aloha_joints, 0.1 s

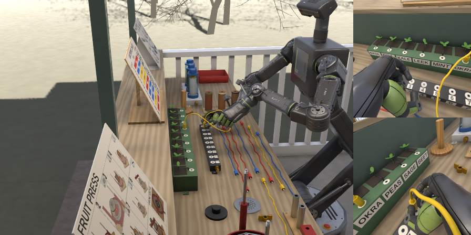R joints 52 1 -81 72 -10 -92 162, 594 22 60, 75 26 -61, 33 -94 0, 3, tips 17 35 106, 18 59 108, 6 45 63, -10 43 56, -22 42 50. L joints 49 56 -58 119 29 -75 104, 523 219 153, 29 -38 -88, -81 -59 -1, 12, tips 18 -28 107, 18 -66 107, 7 -43 74, -10 -40 66, -21 -39 60. Torso joints 402. Base. Camera 814 1810 886, -4 -92 -40, -100 5 -2
[0.863, 0.970, -1.008, 2.086, 0.509, -1.304, 1.821, 0.12, 0.018, -0.028, 0.107, 0.018, -0.066, 0.107, 0.007, -0.043, 0.074, -0.010, -0.040, 0.066, -0.021, -0.039, 0.060, 0.901, 0.013, -1.422, 1.262, -0.169, -1.597, 2.823, 0.03, 0.017, 0.035, 0.106, 0.018, 0.059, 0.108, 0.006, 0.045, 0.063, -0.010, 0.043, 0.056, -0.022, 0.042, 0.050, 0.402, 0.000, 0.000, 0.000]

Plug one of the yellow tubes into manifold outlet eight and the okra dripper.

[0.849, 1.024, -1.000, 2.112, 0.548, -1.280, 1.789, 0.13, 0.018, -0.028, 0.107, 0.018, -0.066, 0.107, 0.007, -0.044, 0.073, -0.010, -0.041, 0.066, -0.021, -0.039, 0.059, 0.901, 0.015, -1.422, 1.262, -0.171, -1.593, 2.822, 0.00, 0.019, 0.052, 0.096, 0.022, 0.043, 0.097, 0.006, 0.045, 0.063, -0.011, 0.043, 0.055, -0.022, 0.042, 0.050, 0.402, 0.000, 0.000, 0.000]
